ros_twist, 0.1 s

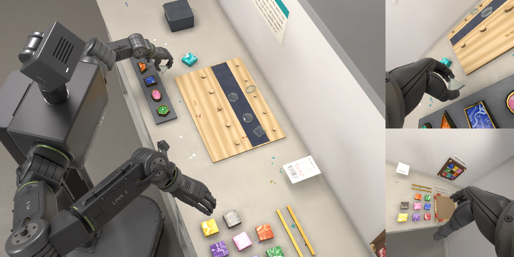R 473 -165 449, 0 0 -100, 100 0 0, 81, tips 13 -10 103, 18 89 104, 3 90 105, -11 90 102, -24 88 86. L 166 535 62, -1 0 -100, -73 -68 1, 28, tips 13 -17 104, 20 -58 105, 5 -57 105, -8 -35 48, -18 -35 43. Base. Camera 598 -602 1531, -14 51 -85, 97 24 -2

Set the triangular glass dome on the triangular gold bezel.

right_twist: {linear: {x: 0.000, y: 0.000, z: 0.000}, angular: {x: 0.00, y: 0.00, z: 0.00}}
right_gripper: {position: 0.081}
right_thumb: {thumb_x: 0.000, thumb_y: 0.000, thumb_z: 0.000}
right_index: {index_x: 0.000, index_y: 0.000, index_z: 0.000}
right_middle: {middle_x: 0.000, middle_y: 0.000, middle_z: 0.000}
right_ring: {ring_x: 0.000, ring_y: 0.000, ring_z: 0.000}
right_little: {little_x: 0.000, little_y: 0.000, little_z: 0.000}
left_twist: {linear: {x: -0.175, y: 0.027, z: -0.005}, angular: {x: -0.02, y: 0.01, z: -0.28}}
left_gripper: {position: 0.013}
left_thumb: {thumb_x: 0.000, thumb_y: 0.000, thumb_z: 0.000}
left_index: {index_x: 0.000, index_y: 0.000, index_z: 0.000}
left_middle: {middle_x: 0.000, middle_y: 0.000, middle_z: 0.000}
left_ring: {ring_x: 0.000, ring_y: 0.000, ring_z: 0.000}
left_little: {little_x: 0.000, little_y: 0.000, little_z: 0.000}
cmd_vel: {linear: {x: 0.000, y: 0.000}, angular: {z: 0.00}}
